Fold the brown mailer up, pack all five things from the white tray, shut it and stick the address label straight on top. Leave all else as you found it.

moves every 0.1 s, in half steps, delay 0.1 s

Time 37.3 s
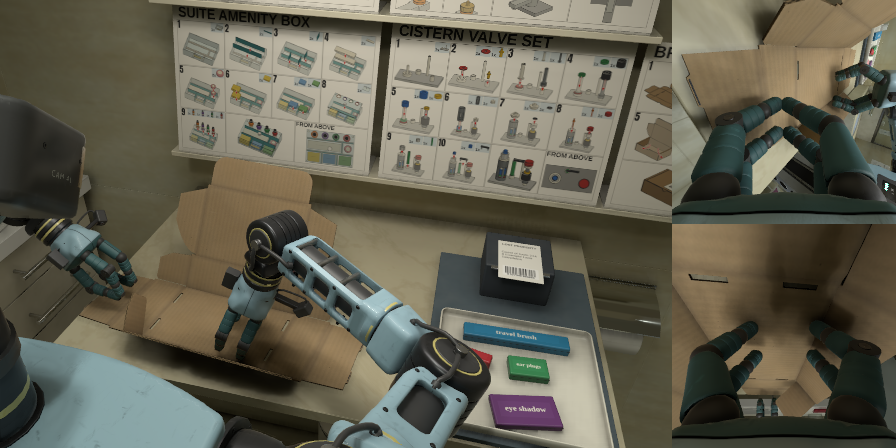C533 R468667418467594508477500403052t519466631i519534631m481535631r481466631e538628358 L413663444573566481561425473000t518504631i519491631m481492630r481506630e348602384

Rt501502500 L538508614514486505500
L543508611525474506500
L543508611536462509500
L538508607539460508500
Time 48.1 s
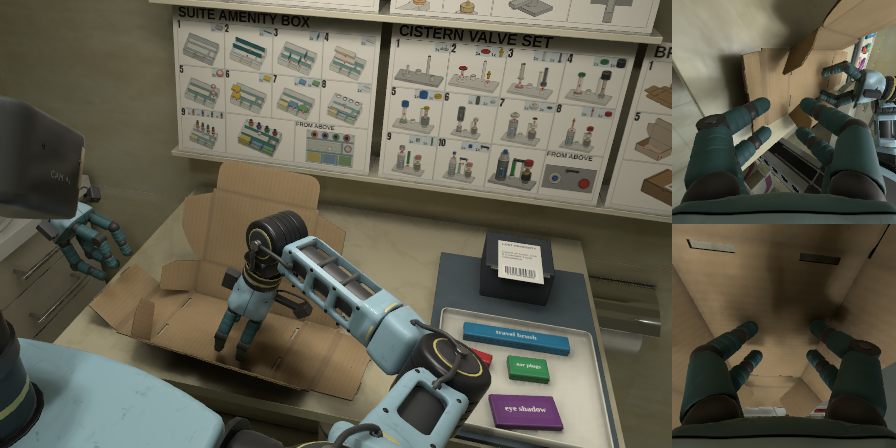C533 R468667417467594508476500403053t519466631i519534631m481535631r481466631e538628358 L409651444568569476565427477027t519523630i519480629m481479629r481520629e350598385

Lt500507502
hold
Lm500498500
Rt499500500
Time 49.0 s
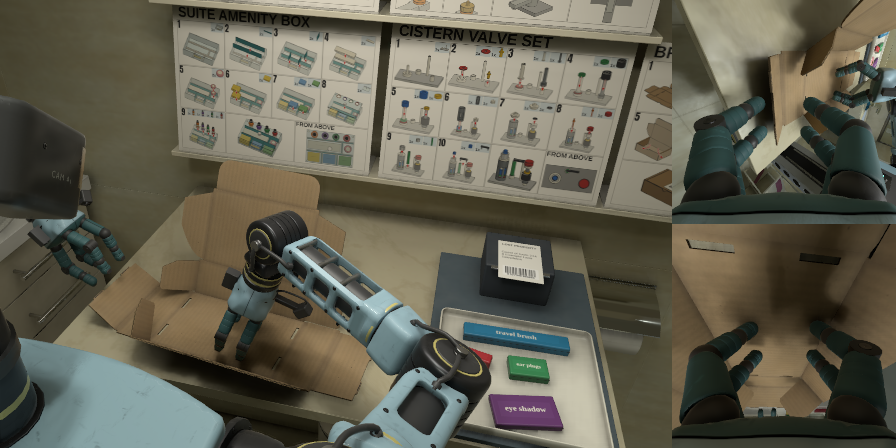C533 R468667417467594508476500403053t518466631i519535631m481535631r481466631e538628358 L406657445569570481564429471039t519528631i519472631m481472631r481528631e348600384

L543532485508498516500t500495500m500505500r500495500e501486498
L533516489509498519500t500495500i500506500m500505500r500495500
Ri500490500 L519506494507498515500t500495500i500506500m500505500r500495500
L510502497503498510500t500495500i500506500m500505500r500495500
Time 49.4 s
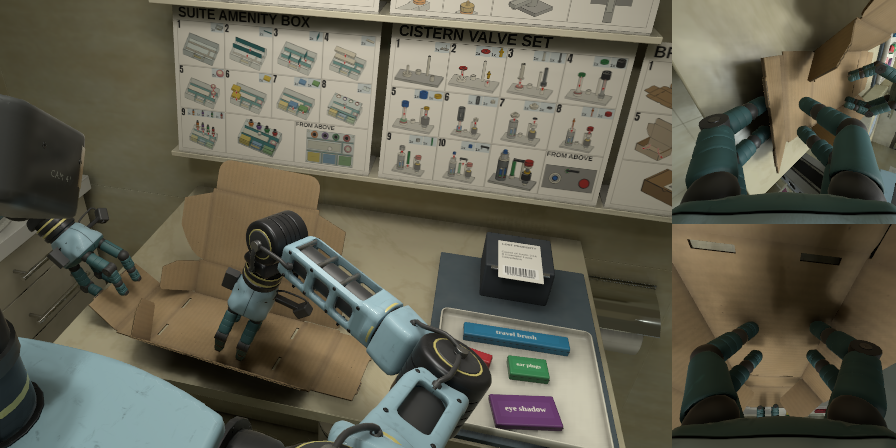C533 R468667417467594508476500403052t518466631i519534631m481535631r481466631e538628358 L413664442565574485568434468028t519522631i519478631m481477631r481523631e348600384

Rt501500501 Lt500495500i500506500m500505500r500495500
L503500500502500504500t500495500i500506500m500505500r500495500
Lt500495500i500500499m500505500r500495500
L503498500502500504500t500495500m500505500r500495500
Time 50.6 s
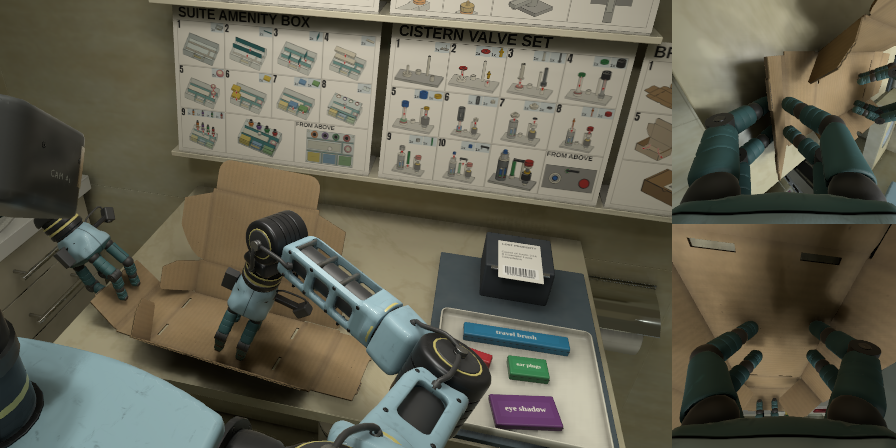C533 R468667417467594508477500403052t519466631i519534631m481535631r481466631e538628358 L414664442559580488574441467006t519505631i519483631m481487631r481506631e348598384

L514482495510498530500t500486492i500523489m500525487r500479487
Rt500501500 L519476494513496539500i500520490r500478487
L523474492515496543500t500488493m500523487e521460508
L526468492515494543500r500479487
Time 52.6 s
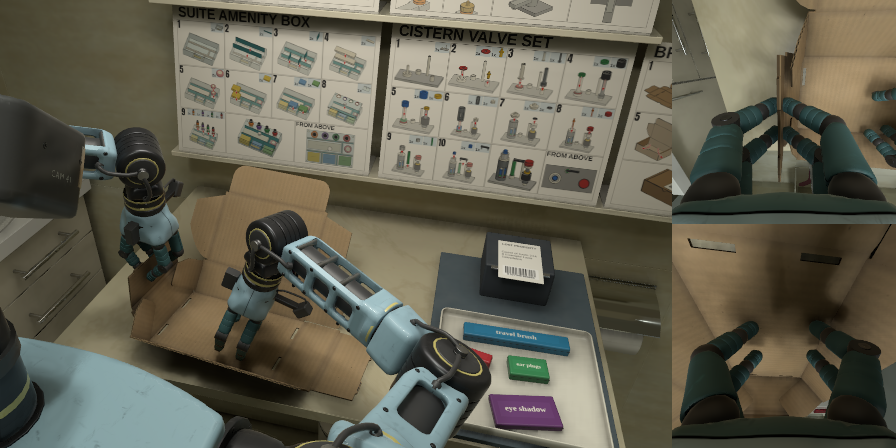C533 R468667417467594508477500403052t519466631i519534631m481535631r481466631e538628358 L433646435490598514593514467000t519504630i519490630m481491631r481504630e373573390

L564494477511496523500
L557500480509496521500
L547502482507496517500t500486492i500516492m500525486r500482489
Rt501500500 L534502487505496511500
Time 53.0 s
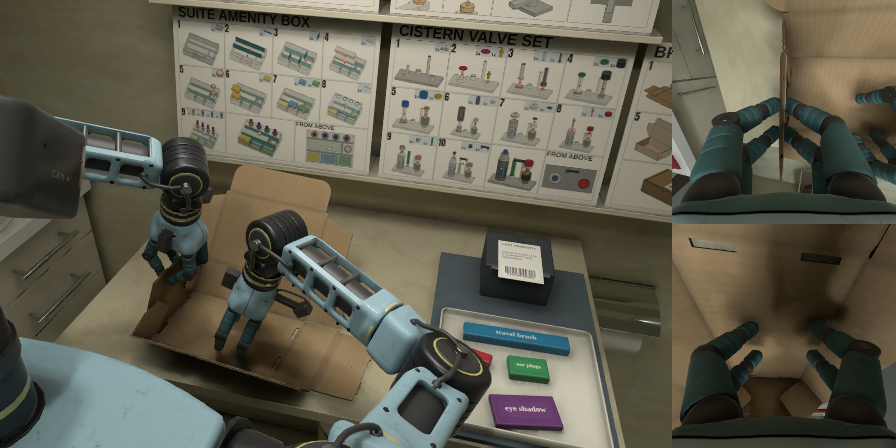C533 R468667417467594508477500403052t519466631i519534631m481535631r481466631e538628358 L443646431476595519591528470000t519504630i519491629m481490631r481503630e388570390

hold
L496494502500500493500
L465490511495502476500
L440488521490502463500
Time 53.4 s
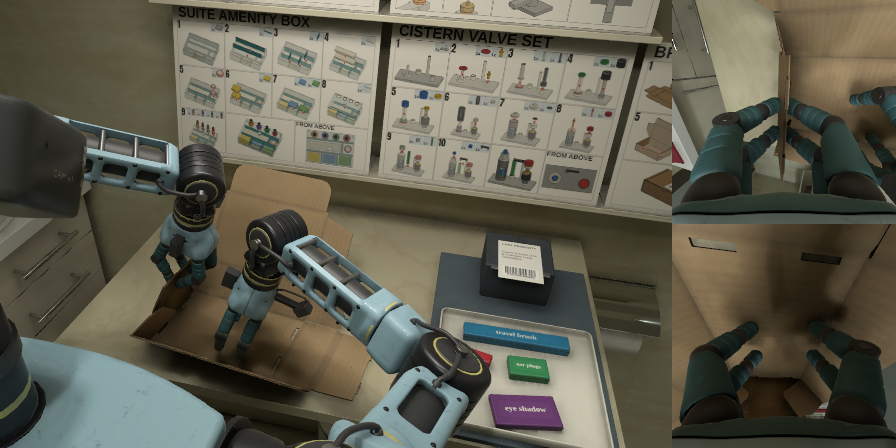C533 R468667417467594508477500403052t519466631i519534631m481535631r481466631e538628358 L444646431475595520591530470000t518504630i519491629m481490631r481503630e394570390

L428490524485502457500
L425496525484504454500
Ri500491499 L428506524483504455500
Rt500500501 L438516521487504461500t500492496i500508496m500513494r500490495
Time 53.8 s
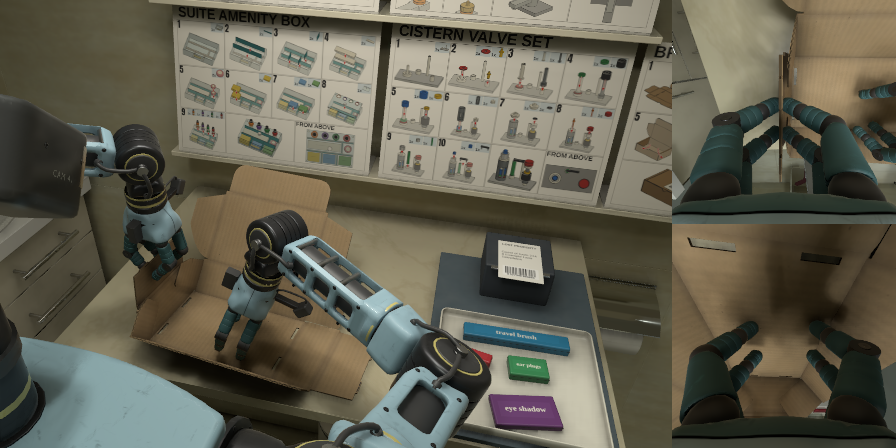C533 R468667417467594508477500403052t519466631i519534631m481535631r481466631e538628358 L433646435500599511594504466000t518504630i519490630m481491631r481504630e373573390

L453514518490504470500t500501500i500501500m500499500r500499500
L466510513494502478500t500503500i500498500m500497500r500502500e458520487
Ri500492500 L480506508495502486500t500505500i500497500m500495500r500503500e474514491
L486504505495500489500t500513501i500490500m500490500r500512500e482512494
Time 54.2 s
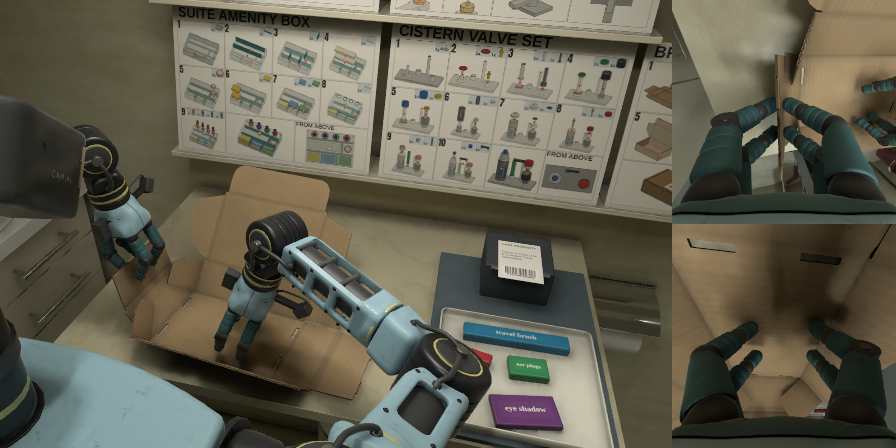C533 R468667417467594508477500403051t518466631i519533631m481535631r481466631e538628358 L425648437518598505592484465002t518506630i519488630m481488631r481507631e359580387

L491504506496500492500t500516501i500485500m500488500r500517500e487514498
Ri500493500 L491506506496500492500i500490501m500492500r500514501e488510496
L491506506497502493500i500497500r500508500
L490506503499502492500r500503500
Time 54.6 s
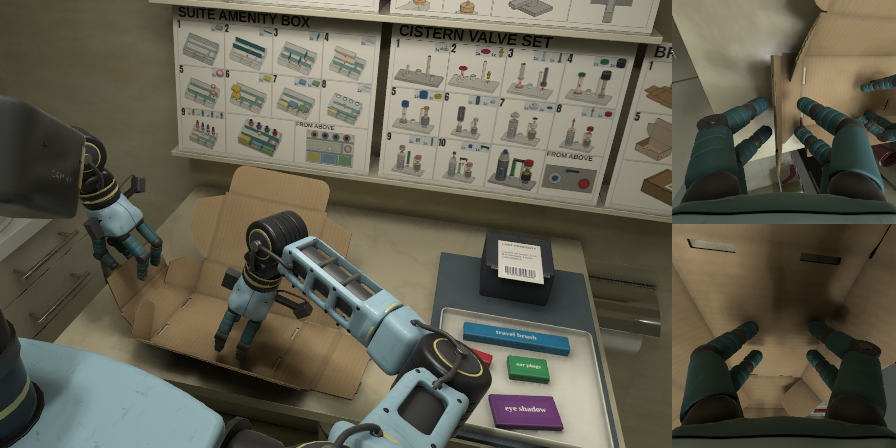C533 R468667417467594508477500403051t518466631i519533631m481535631r481466631e538628358 L423649438524597502591479465030t518522631i519476631m481478631r481521631e356582386

Rt501500500i500493500 L489504505497502490500i500501500
L489494505t500507500i500493500m500492500r500507500
L486474505496500495500r500507500
Ri500494500 L483450507t500506500i500494500m500494500
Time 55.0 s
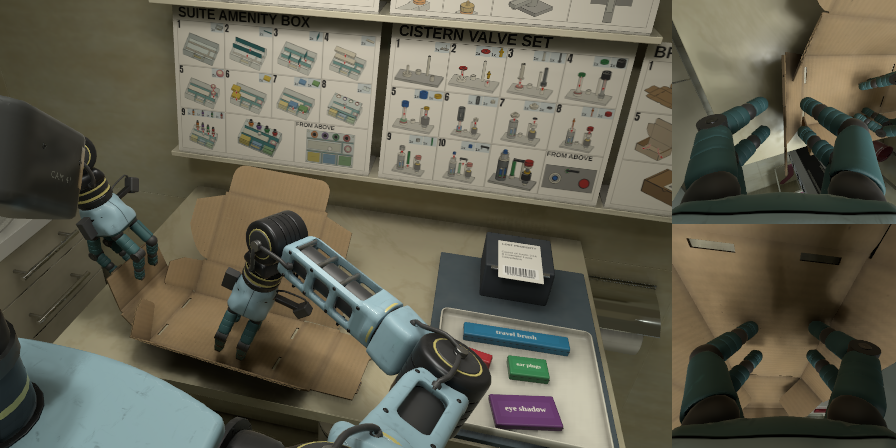C533 R468667417467594508477500403051t519466631i519533631m481535631r481466631e538628358 L421649439528596501590474465036t518526631i519474631m481474631r481526631e353584385

L481430509
L485434507
Ri500494501 L492460504500500500500
hold
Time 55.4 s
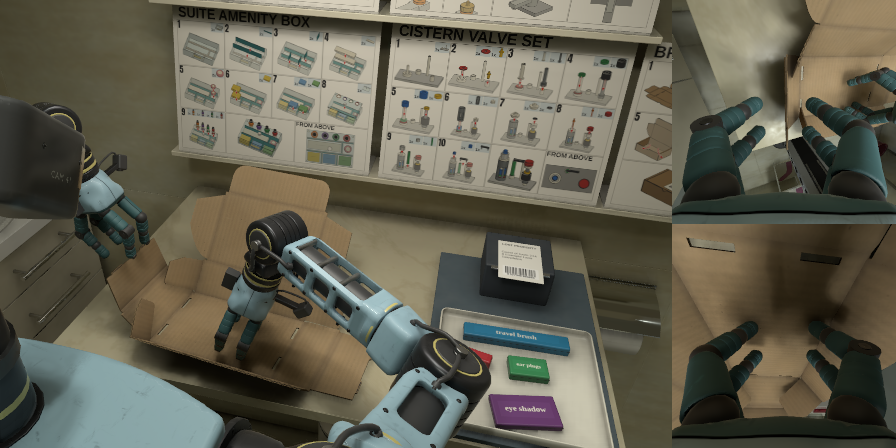C533 R468667417467594508477500403051t519466631i519533631m481535631r481466631e538628358 L418638440529596500590473465044t518530631i519470631m481470631r481530631e352582383

L500498500
Ri500495501 L500500500
hold
Rt500500501
R504514501t500495501i500500501m500504500r500495500 L504500501499496502500t500504500i500496500m500496500r500504500
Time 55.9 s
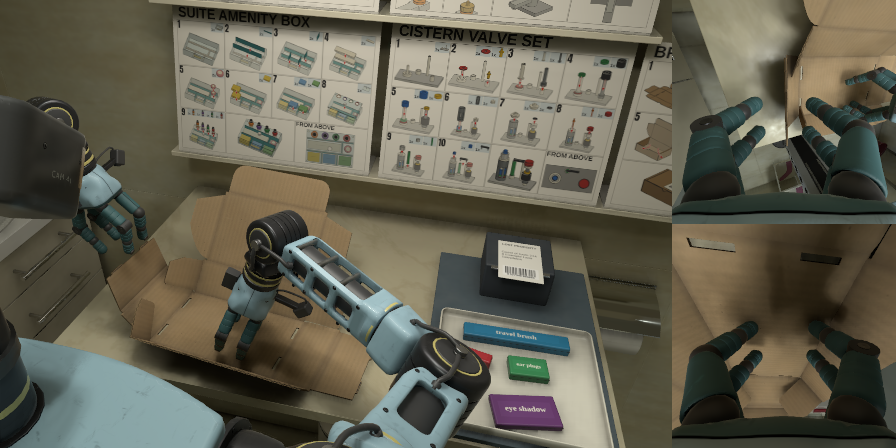C533 R468667417467594507477500403051t519466631i519533631m481535631r481466631e538628358 L418637440530596500589472465044t518530631i519470631m481470631r481530631e351581383

R520494502502506501500t500494501i500501501 L515498496490478503500
R538470503502512501500i500503500 L529496491481456506500r500504500
R554448500502516501500t501494500i500503500 L539494487474440508500m500498500e539472514
R556436491503512502500t500503499i500494499m500495500r500505500 L546492481473434510500e547470517
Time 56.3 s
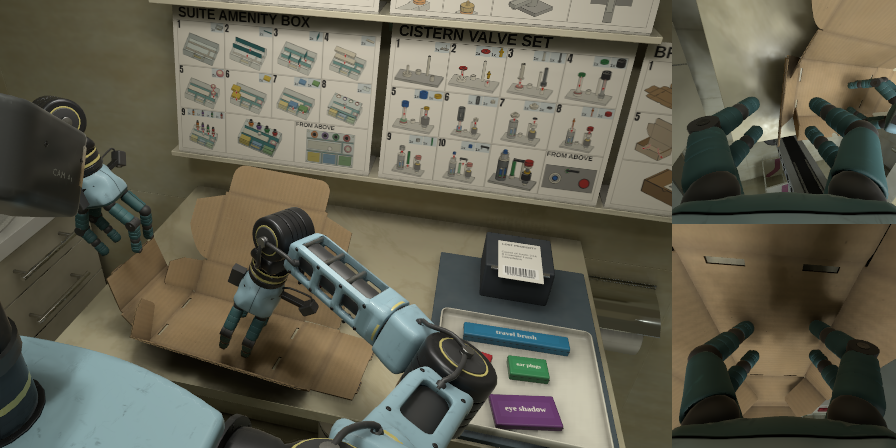C533 R472665418467594509473500404058t519460632i519535632m481538631r481462631e539627357 L421637440528596498594473482051t518534631i519467631m481467631r481533631e353581383

R552448479516492502500t500503499i500495499m500495500r500505500 L548494478479430512500
R547468470530468500500t500504500i500495500m500495500r500505500 L549498476483430513500
R544486460540450499500t500505500i500495500m500495500r500505500 L552504479489428515500
R543494455543440499500t500505500i500495500m500495500r500505500 L555508478494428515500
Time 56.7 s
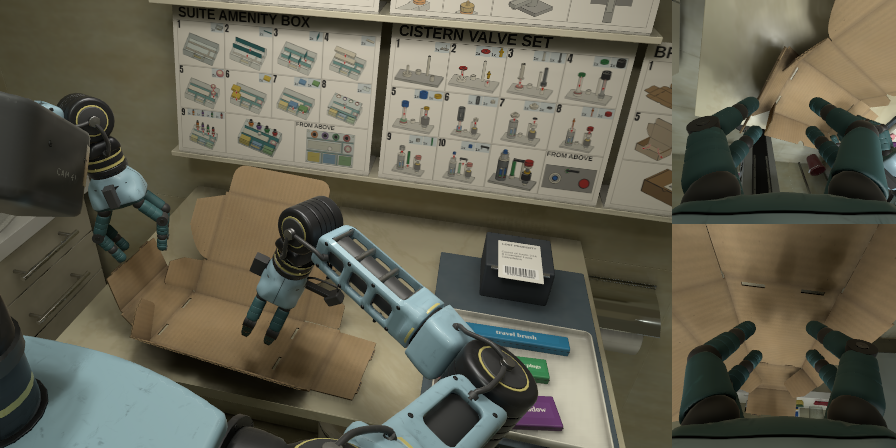C533 R481656415466592517480511403051t519464631i519530631m481533631r481467631e548625352 L429636437522597496595480525051t518534631i519466631m481466631r481534631e361575386

R544498450544438500500t500505500i500495500m500495500r500505500 L556510477495428516500
R544498450546438499500t500505500i500495500m500495500r500505500 L556510477495428516500e558484512
R542500449547438500500t500505500i500495500m500495500r500505500 L556512477495428516500
R541500451546438499500t500505500i500495500m500494500r500505500 L555514478495428516500
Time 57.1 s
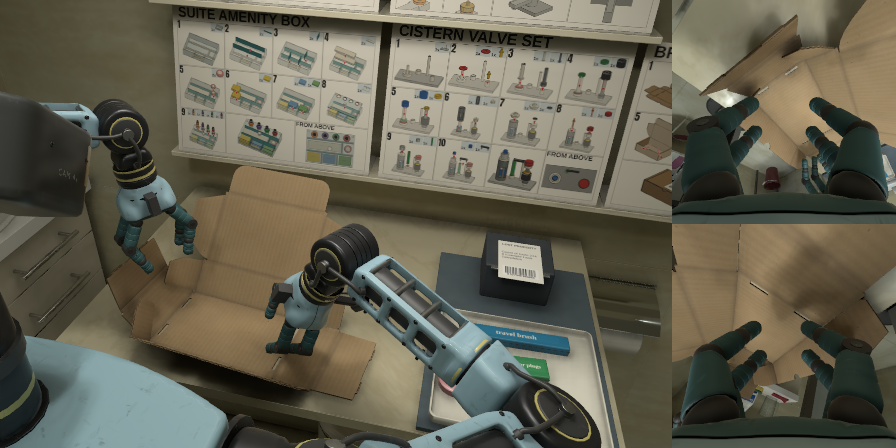C533 R488656407458586528515538409038t519470631i519524631m481528631r481472631e560625338 L438638433513599500576490564051t518534631i519466631m481466631r481534631e370570387

R542500452546438499500t500505500i500495500m500494500r500505500 L551518480495428516500
R542500452544438500500t500505500i500495500m500494500r500505500 L549524481497430515500
R542500452546438501500t500505500i500495500m500494500r500505500 L545542483497446510500
R540500452546438501500t500505500i500495500m500494500r500505500 L542560483500466507500e551530522
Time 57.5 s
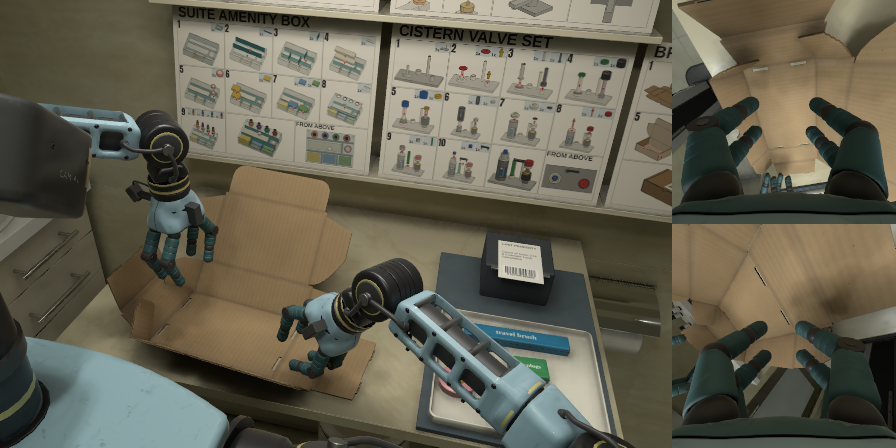C533 R496656399447578533546560434026t519476631i519519631m481521631r481478631e568623321 L447642430502600500544499590051t518534631i519466631m481466631r481534631e382568389

R537502453547438500500t500505500i500495500m500494500r500505500 L535584486500484503500
R529506450544442500500t500505500i500495500m500494500r500505500 L528600488500494500500
R515514439534456500500t500505500i500495500m500494500r500505500 L520604490
R499522423523470499500t500505500i500495500m500494500r500505500 L514598491
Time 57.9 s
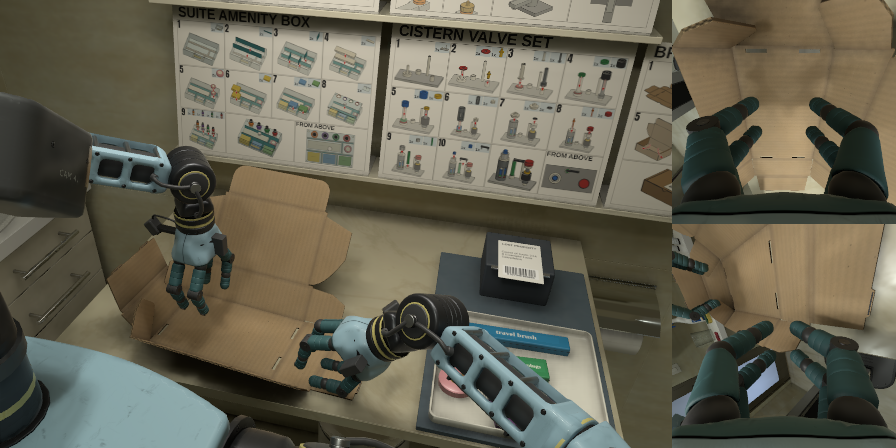C533 R502656390435569532563573472014t519482631i519513631m481514631r481484631e572617306 L454657428500600500533500594052t518534631i519466631m481466631r481534631e390574392

R479532413t500505500i500495500m500494500r500505500 L507580493e517546517
R460538416t500505500i500495500m500494500r500505500 L501560496e507544515
R433538449t500505500i500495500m500494500r500505500 L498536499e500532510
R417534484t500505500i500496500r500505500 Le496518505
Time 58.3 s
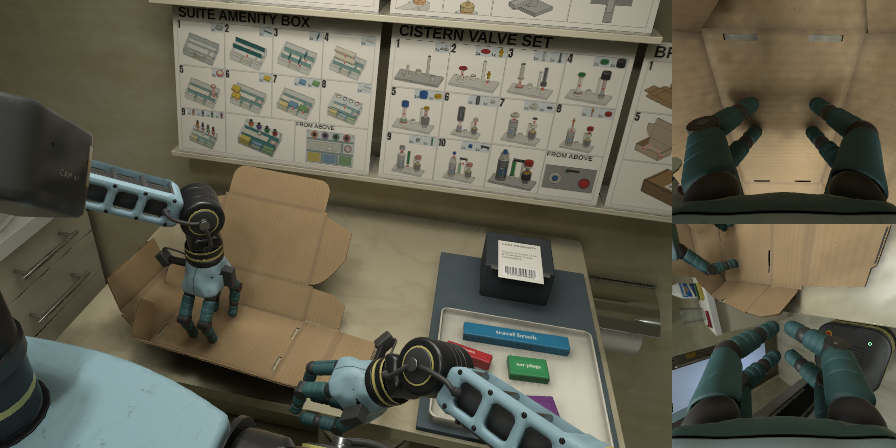C533 R498662376432567531565574484002t519489631i519507631m481507631r481489631e573608296 L456669427500600500533500594051t518534631i519466631m481466631r481534631e393582395

R434520506t500505500r500505500
R464510509t500502499m500498499r500501499
Rt500509496i500486493m500486493r500513494 Li500499501
Rt500504498i500493497m500493497r500506497 Li500499501m500500501
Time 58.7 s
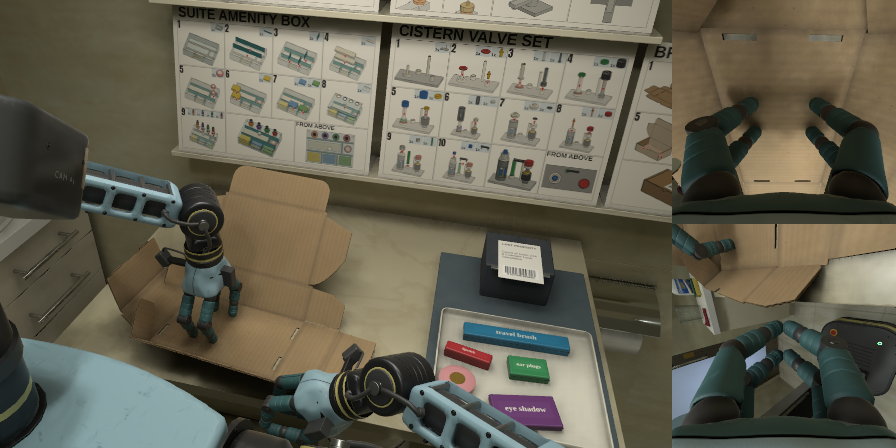C533 R488665376432567530565574484000t519492631i519506632m481505632r481492631e572616301 L456669427500600500534500594051t519534631i519466630m481466630r481534631e393583396

Rr500506498 Lt500501501
Lr500501501
Rt500503499m500495498r500505498 Li500499501
R498500503i500495498 Lm500500501
hold
Li500499501
